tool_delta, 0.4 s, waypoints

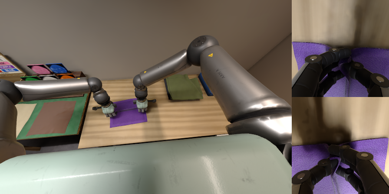R -25 688 317, 1 100 -3, 12 -3 -99, 2, tips 0 -14 144, 23 -10 141, 0 6 147, -23 -4 144. L -246 687 279, 0 100 -4, -12 4 99, 3, tips 0 15 144, 23 8 140, 0 -5 148, -23 5 144. Base. Head -5 58. Camera 1479, 0 85 53, 100 0 0

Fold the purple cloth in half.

R500501465498500500498t500524487i500497499m500480491r500491495 L500499465501500500497t500475487i500501500m500519491r500509495 B500499500 E500500
